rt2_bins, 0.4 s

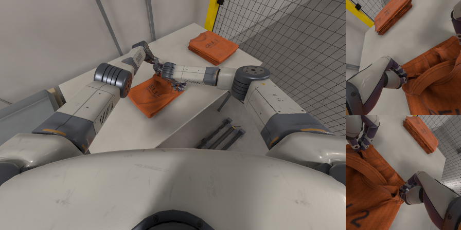R 607 -19 869, -10 7 -99, 81 -57 -12, 0, tips 16 38 125, 21 52 126, 3 52 126, -12 47 122, -27 49 110. L 746 103 868, -9 8 -99, -72 69 12, 0, tips 13 -41 124, 19 -55 126, 4 -54 126, -13 -47 121, -28 -49 109. Base. Head 0 63. Camera 113 0 1462, 45 0 -89, 0 -100 0

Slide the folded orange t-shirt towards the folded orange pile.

0 128 128 127 128 128 128 221 124 91 143 130 155 137 127 146 132 128 141 129 128 139 128 128 128 127 128 128 128 219 124 164 142 129 104 134 127 111 132 128 115 129 128 115 128 128 128 128 128 128
